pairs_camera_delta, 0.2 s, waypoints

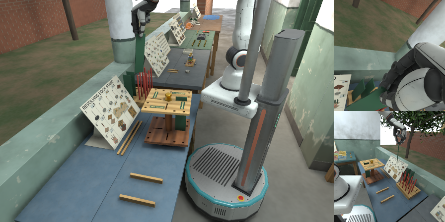R -156 -438 1163, -10 81 58, -61 -51 61, 1, tips 21 55 177, 34 77 178, 9 78 178, -14 60 80, -31 60 72. Base. Camera 816, -1 -84 -55

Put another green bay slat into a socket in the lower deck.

position x=+23 y=+33 z=-53 rotation rx=-0.7 ry=-3.3 rz=-3.2 grip=-1 thumb thumb_x=+2 thumb_y=+19 thumb_z=-6 index index_x=-2 index_y=-9 index_z=-4 middle middle_x=+0 middle_y=-8 middle_z=-4 ring ring_x=+0 ring_y=+0 ring_z=+0 little little_x=+1 little_y=+0 little_z=+0 | base forward=+0 left=+0 turn_left=+0.0
